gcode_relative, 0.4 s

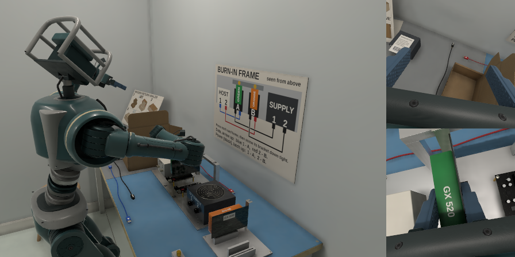R 499 -38 111, 63 -10 -77, -16 -99 0, 31. L 365 394 429, 86 2 -51, 3 -100 1, 110. Base. Camera -177 -1036 669, 56 77 -31, 81 -59 0

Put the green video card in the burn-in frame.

T1 G91 G1 X0.4 Y0.1 Z-8.9 A0.0 B0.0 C0.0 S0.0
